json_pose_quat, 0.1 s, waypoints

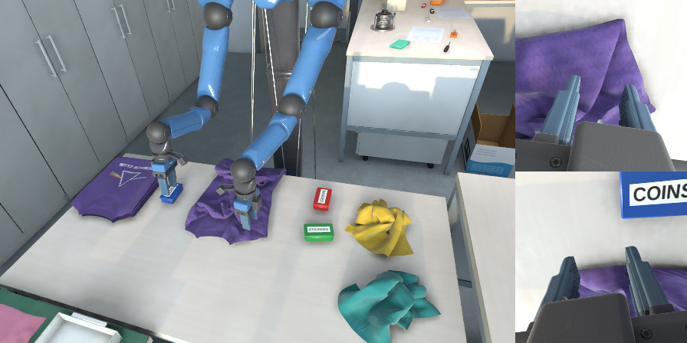R 631 -246 912, 15 0 -99, -98 -9 -15, 49. L 662 77 853, 1 0 -100, 99 -13 1, 42. Base. Camera 1386 422 1713, -72 -30 -63, -32 94 -8
{"right": {"position": [0.631, -0.246, 0.912], "rotation": [0.050, -0.737, 0.671, -0.059], "gripper": 0.049}, "left": {"position": [0.662, 0.077, 0.853], "rotation": [0.001, 0.751, 0.661, 0.004], "gripper": 0.042}, "base": [0.000, 0.000, 0.000]}

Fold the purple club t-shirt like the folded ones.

{"left": {"position": [0.657, 0.075, 0.838], "rotation": [0.014, 0.762, 0.647, 0.018]}}
